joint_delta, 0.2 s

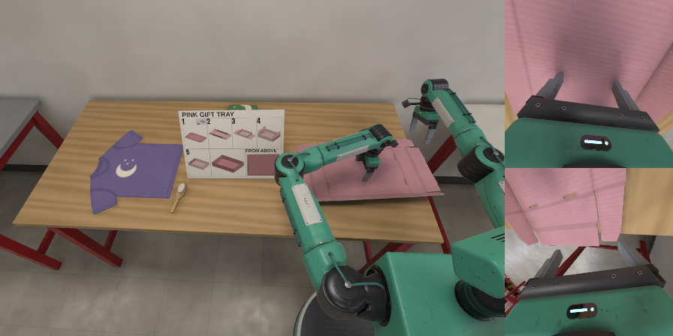R joints 91 3 -86 10 88 -114 -86, 766 -225 880, -38 -3 -92, 92 7 -38, 110. L joints 87 20 -88 87 86 -91 -17, 620 34 823, 0 1 -100, -100 -9 0, 96. Torso joints 493. Base. Camera -63 437 1777, 58 6 -81, 5 -100 -4

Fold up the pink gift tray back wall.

R500500499501499501501500 L499500500500499501500500 B500500500
